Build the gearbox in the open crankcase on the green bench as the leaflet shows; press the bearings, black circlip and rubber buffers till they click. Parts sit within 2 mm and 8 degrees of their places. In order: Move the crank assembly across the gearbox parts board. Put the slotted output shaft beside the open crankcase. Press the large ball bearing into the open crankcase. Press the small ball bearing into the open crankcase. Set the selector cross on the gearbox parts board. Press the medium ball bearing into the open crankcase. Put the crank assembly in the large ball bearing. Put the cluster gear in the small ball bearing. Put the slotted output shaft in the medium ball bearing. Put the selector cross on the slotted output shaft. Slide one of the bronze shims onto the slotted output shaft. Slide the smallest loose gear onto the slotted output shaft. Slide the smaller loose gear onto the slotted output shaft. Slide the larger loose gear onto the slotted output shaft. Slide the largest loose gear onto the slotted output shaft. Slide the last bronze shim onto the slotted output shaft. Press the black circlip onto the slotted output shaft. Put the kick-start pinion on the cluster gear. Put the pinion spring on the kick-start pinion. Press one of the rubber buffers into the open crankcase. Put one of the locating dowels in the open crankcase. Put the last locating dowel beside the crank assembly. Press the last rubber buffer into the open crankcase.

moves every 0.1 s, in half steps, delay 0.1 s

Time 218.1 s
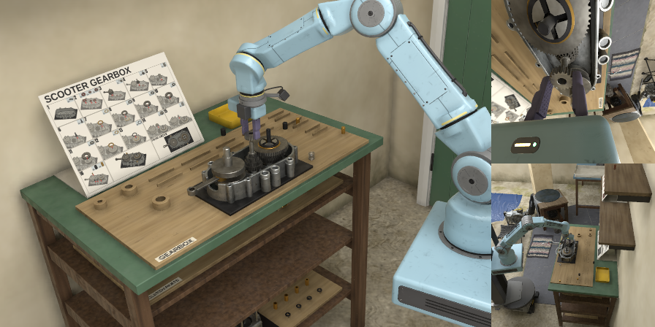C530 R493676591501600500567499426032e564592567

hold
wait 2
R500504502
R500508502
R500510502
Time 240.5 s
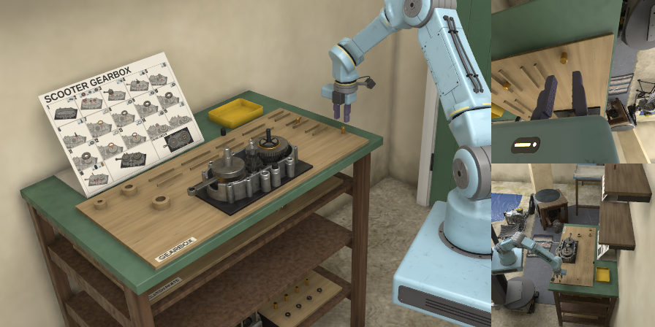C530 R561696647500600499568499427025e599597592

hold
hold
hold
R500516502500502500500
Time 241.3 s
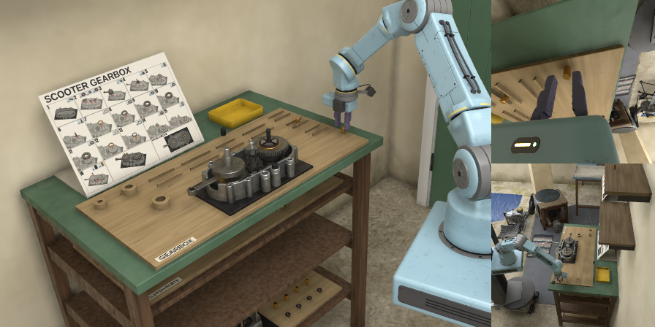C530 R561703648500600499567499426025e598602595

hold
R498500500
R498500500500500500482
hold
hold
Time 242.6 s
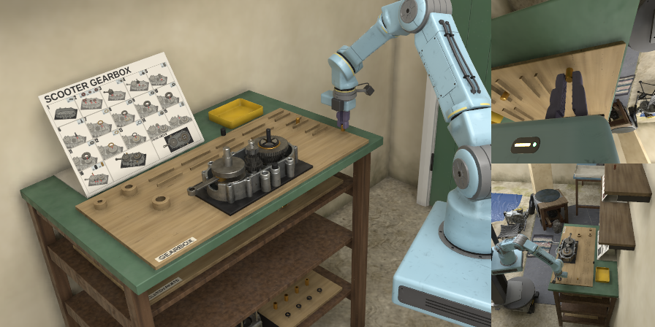C530 R560701648500600500568499427010e598601595

R459434445500476500500
R454434438500474500500
R448444430500474500500
R441456423500470498500e489468461
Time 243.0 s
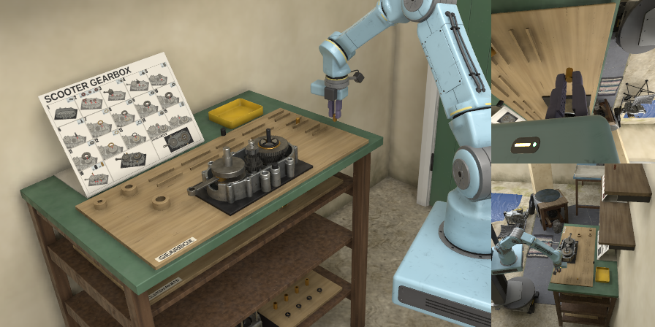C530 R552686637500600500579500439010e597591585

R441474421498470498500
R439486417498470500500
R436498415500468500500
R437508417500468500500
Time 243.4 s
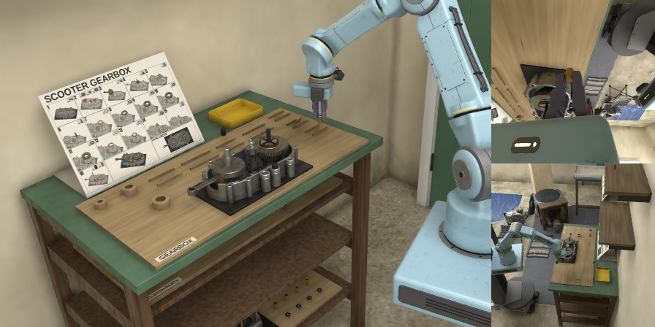C530 R540680621501600500590499456010e593585577

R439516417498470500500
R439520419498470500500
R448522430500474500500
R455524440500478500500
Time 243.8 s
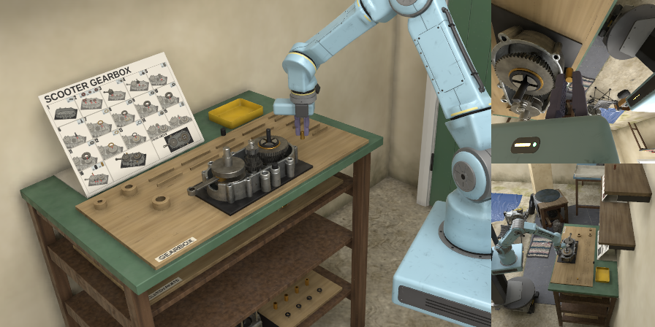C530 R525683601501600499598499482010e585585573

R468518457500484500500
R478512472500490500500
R491506487
R498502496500498500500
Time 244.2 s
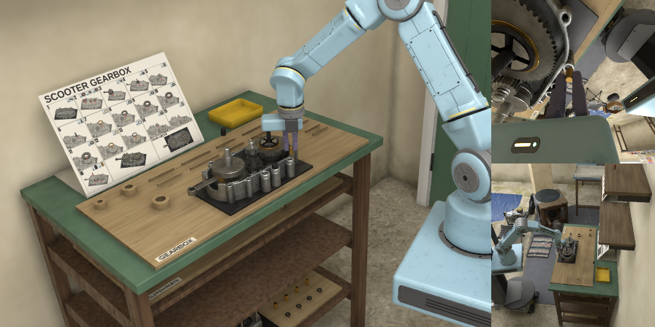C530 R517687591502600500600498494010e579586572

hold
hold
R500500500
R500504500
R500510500
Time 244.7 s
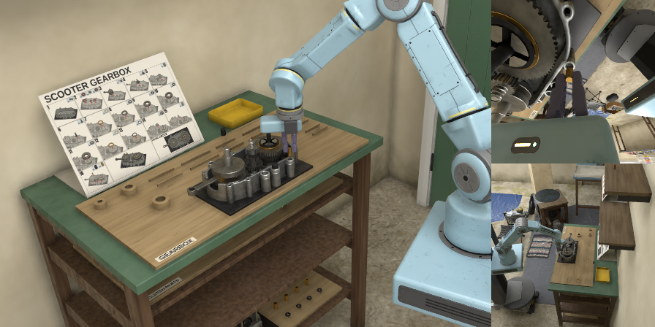C530 R517687591501600500600498495010e579586572

R498512500
R498510500
R500510500
R500510500
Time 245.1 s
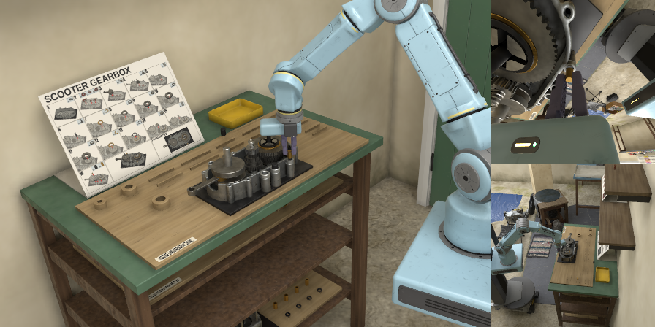C530 R517689591502600500600498495010e578587573

R500510500
R500512502
R500512502
R500510502
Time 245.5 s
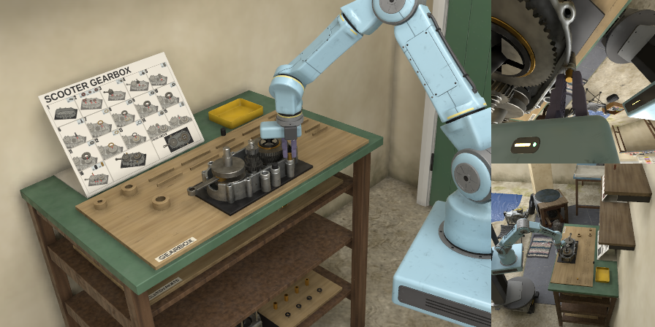C530 R517691590501600500600499495010e577588573

hold
R500504502
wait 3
R500502502500500500514
R500502502500500500509
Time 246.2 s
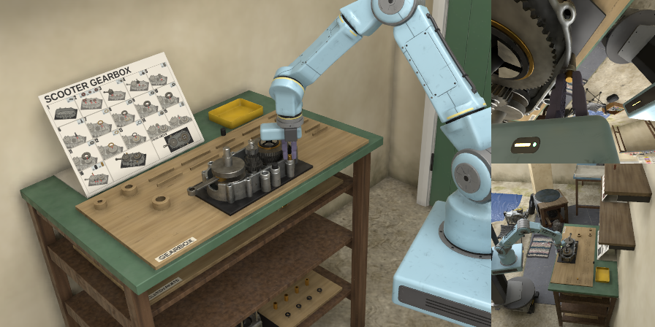C530 R517692590501600500600499495010e577589574

hold
hold
R500496500
R502482500
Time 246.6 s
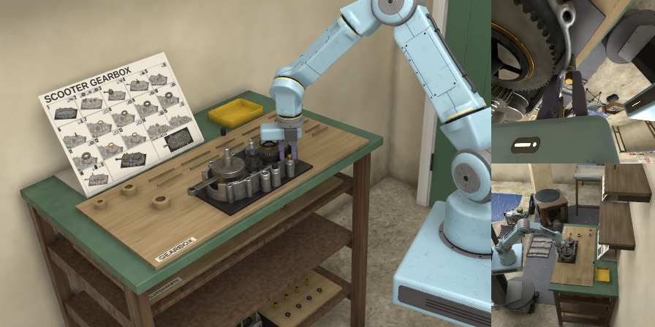C530 R517692591501600500600499495019e577589574

R504468504500500500506
R508466521500502500500
R508470543500504500500
R510474567500506500500
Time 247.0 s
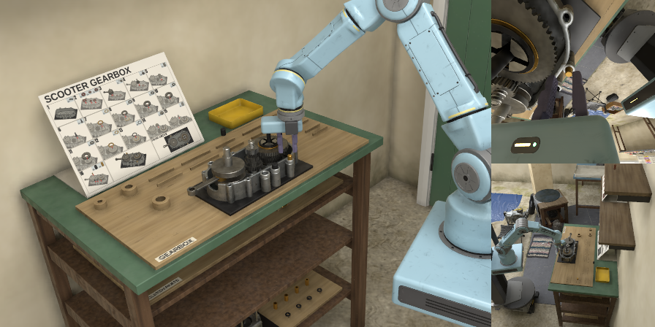C530 R518687593501600500600499495025e579587573

R514474587500508500500
R517478601500510500500
R517482603500510502500
R515488605500510502500
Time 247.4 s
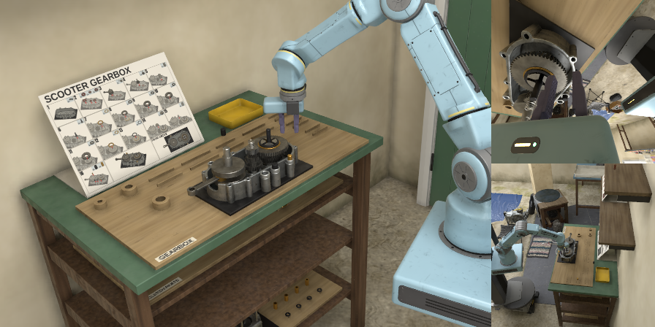C530 R520681610501600500599499489025e583589578

R515494603500510500500
R515500603500510500500
R517508603500510500500
R517518603502508500500
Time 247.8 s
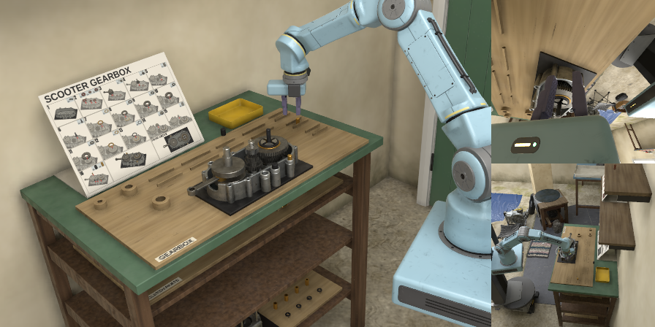C530 R524680633500600499598499481025e583597587

R515528599502508500500
R514538597500510502500
R514548591500510500500
R512548575502508500500
